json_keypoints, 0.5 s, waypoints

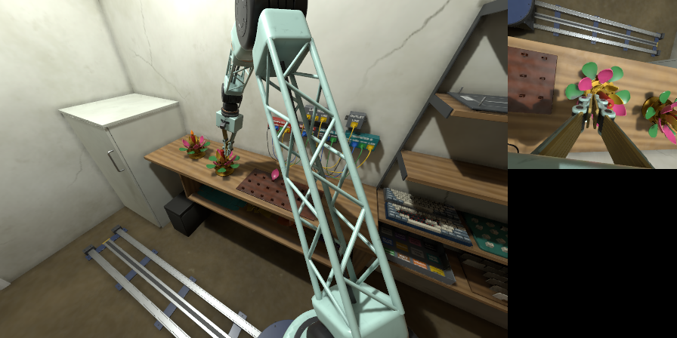R 939 32 159, 13 11 -99, 74 66 17, 2. Base. Head -20 37. Camera 62 181 682, 75 -27 -60, -34 -94 0
{"arm": {"points": [923.9, 18.8, 277.7, 930.9, 25.3, 157.6, 947.0, 39.7, 161.3]}, "base": [0.0, 0.0, 0.000], "head": [-0.344, 0.640]}

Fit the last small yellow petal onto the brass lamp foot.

{"arm": {"points": [922.6, 19.5, 269.4, 930.5, 26.4, 149.5, 945.5, 39.2, 152.9]}, "base": [-0.1, 0.0, 0.000]}
